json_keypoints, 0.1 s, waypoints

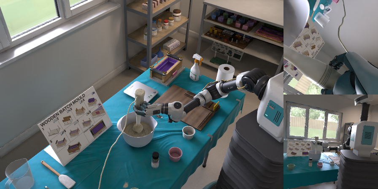R 459 -564 294, 27 -96 1, 96 27 -2, 43, tips 16 17 124, 24 75 125, 6 74 125, -10 42 56, -22 42 51. Base. Camera 1081 429 1434, -40 -62 -67, -84 54 0
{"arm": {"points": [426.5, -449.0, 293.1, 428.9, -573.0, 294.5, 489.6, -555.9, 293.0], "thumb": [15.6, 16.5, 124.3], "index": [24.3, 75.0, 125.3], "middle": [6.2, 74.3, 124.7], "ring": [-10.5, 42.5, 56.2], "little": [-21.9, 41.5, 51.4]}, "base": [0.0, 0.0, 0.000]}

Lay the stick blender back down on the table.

{"arm": {"points": [431.6, -447.0, 306.8, 435.7, -569.4, 308.4, 482.9, -558.1, 307.6], "thumb": [17.7, 52.8, 113.7], "index": [21.8, 56.2, 121.2], "middle": [5.5, 57.3, 119.5], "ring": [-10.2, 42.1, 56.4], "little": [-21.5, 41.2, 51.7]}, "base": [0.4, -0.1, 0.000]}
